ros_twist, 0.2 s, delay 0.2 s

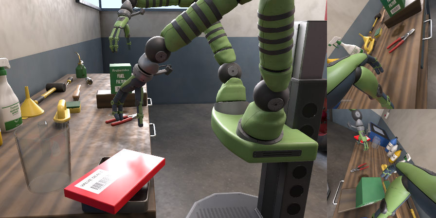R 608 -217 273, 0 0 -100, 45 89 0, 118, tips 15 -27 141, 23 109 144, 6 110 144. L 560 284 82, 12 18 -98, -71 70 4, 86, tips 15 11 146, 23 -89 144, 7 -89 143. Camera 512 1137 374, -7 -95 -29, -100 8 0

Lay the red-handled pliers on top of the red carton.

right_twist: {linear: {x: 0.000, y: 0.000, z: 0.000}, angular: {x: 0.00, y: 0.00, z: 0.00}}
right_gripper: {position: 0.118}
right_thumb: {thumb_x: 0.000, thumb_y: 0.000, thumb_z: 0.000}
right_index: {index_x: 0.000, index_y: 0.000, index_z: 0.000}
right_middle: {middle_x: 0.000, middle_y: 0.000, middle_z: 0.000}
left_twist: {linear: {x: 0.032, y: -0.222, z: 0.005}, angular: {x: -0.16, y: 0.20, z: -0.23}}
left_gripper: {position: 0.080}
left_thumb: {thumb_x: 0.000, thumb_y: -0.006, thumb_z: 0.003}
left_index: {index_x: 0.000, index_y: 0.011, index_z: 0.000}
left_middle: {middle_x: -0.001, middle_y: 0.005, middle_z: 0.000}
